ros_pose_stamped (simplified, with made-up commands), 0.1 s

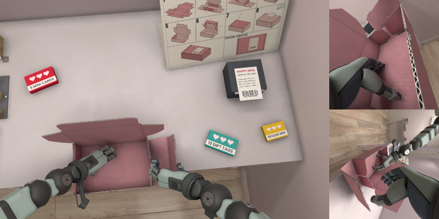R 509 -142 951, 58 3 -82, -4 100 1, 47, tips 12 8 105, 18 68 105, 3 68 105, -10 68 102. L 540 67 813, 2 -1 -100, -64 77 -2, 79, tips 12 6 104, 18 -85 105, 3 -87 105, -11 -85 103. Base. Camera 453 -122 1785, 26 -2 -97, -6 -100 1
right_pose: {position: {x: 0.5093, y: -0.1419, z: 0.9512}, orientation: {x: -0.018, y: 0.953, z: 0.010, w: 0.302}}
right_gripper: {position: 0.0472}
right_thumb: {thumb_x: 0.0123, thumb_y: 0.0077, thumb_z: 0.1046}
right_index: {index_x: 0.0176, index_y: 0.0675, index_z: 0.1053}
right_middle: {middle_x: 0.0031, middle_y: 0.0675, middle_z: 0.1050}
right_ring: {ring_x: -0.0102, ring_y: 0.0678, ring_z: 0.1025}
left_pose: {position: {x: 0.5400, y: 0.0669, z: 0.8134}, orientation: {x: -0.339, y: 0.941, z: -0.006, w: 0.007}}
left_gripper: {position: 0.0785}
left_thumb: {thumb_x: 0.0123, thumb_y: 0.0055, thumb_z: 0.1045}
left_index: {index_x: 0.0178, index_y: -0.0847, index_z: 0.1053}
left_middle: {middle_x: 0.0030, middle_y: -0.0865, middle_z: 0.1046}
left_ring: {ring_x: -0.0109, ring_y: -0.0854, ring_z: 0.1026}
base: {forward: 0.0000, left: 0.0000, turn_left: 0.000}

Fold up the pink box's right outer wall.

right_pose: {position: {x: 0.5067, y: -0.1591, z: 0.9510}, orientation: {x: 0.008, y: 0.963, z: 0.018, w: 0.269}}
right_gripper: {position: 0.0394}
right_thumb: {thumb_x: 0.0123, thumb_y: 0.0127, thumb_z: 0.1046}
right_index: {index_x: 0.0176, index_y: 0.0635, index_z: 0.1053}
right_middle: {middle_x: 0.0031, middle_y: 0.0635, middle_z: 0.1050}
right_ring: {ring_x: -0.0102, ring_y: 0.0638, ring_z: 0.1025}
left_pose: {position: {x: 0.5367, y: 0.0709, z: 0.8022}, orientation: {x: -0.338, y: 0.941, z: 0.001, w: 0.001}}
left_gripper: {position: 0.0778}
left_thumb: {thumb_x: 0.0131, thumb_y: 0.0054, thumb_z: 0.1046}
left_middle: {middle_x: 0.0030, middle_y: -0.0856, middle_z: 0.1056}
left_ring: {ring_x: -0.0109, ring_y: -0.0851, ring_z: 0.1025}
base: {forward: -0.0001, left: 0.0001, turn_left: 0.000}
